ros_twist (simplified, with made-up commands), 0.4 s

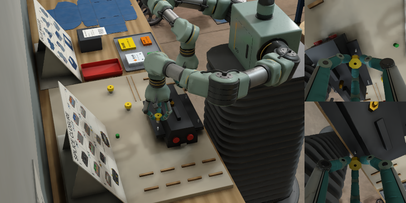R 337 1 139, 0 0 -100, 49 -87 0, 24, tips 0 -19 146, 17 10 146, -18 10 146. L 501 159 139, 0 0 -100, 99 16 0, 24, tips 0 20 146, 17 -10 145, -18 -10 145. Base. Camera 845 1470 1291, -19 -76 -62, -97 26 -2

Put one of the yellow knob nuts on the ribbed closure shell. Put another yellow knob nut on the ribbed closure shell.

right_twist: {linear: {x: 0.001, y: 0.004, z: -0.011}, angular: {x: 0.00, y: 0.00, z: 0.00}}
right_gripper: {position: 0.009}
right_thumb: {thumb_x: 0.000, thumb_y: 0.000, thumb_z: 0.000}
right_index: {index_x: 0.000, index_y: 0.000, index_z: 0.000}
right_middle: {middle_x: 0.000, middle_y: 0.000, middle_z: 0.000}
left_twist: {linear: {x: 0.005, y: 0.004, z: -0.011}, angular: {x: 0.00, y: 0.00, z: 0.00}}
left_gripper: {position: 0.009}
left_thumb: {thumb_x: 0.000, thumb_y: 0.000, thumb_z: 0.000}
left_index: {index_x: 0.000, index_y: 0.000, index_z: 0.000}
left_middle: {middle_x: 0.000, middle_y: 0.000, middle_z: 0.000}
cmd_vel: {linear: {x: 0.000, y: 0.000}, angular: {z: 0.000}}
